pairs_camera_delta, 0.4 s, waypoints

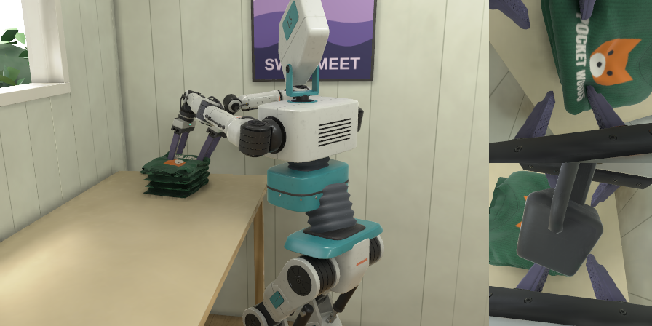R -169 -24 1976, -47 83 30, 32 -15 93, 62. L -296 -29 2017, -31 91 26, -32 16 -93, 62. Base. Camera 1379, -2 -97 -25

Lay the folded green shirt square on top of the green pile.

R: position x=+0 y=+0 z=+3 rotation rx=+0.2 ry=+0.0 rz=-0.2 grip=-1 | L: position x=+1 y=+0 z=+3 rotation rx=+0.1 ry=+0.0 rz=+0.0 grip=-1 | base forward=+0 left=+0 turn_left=+0.0
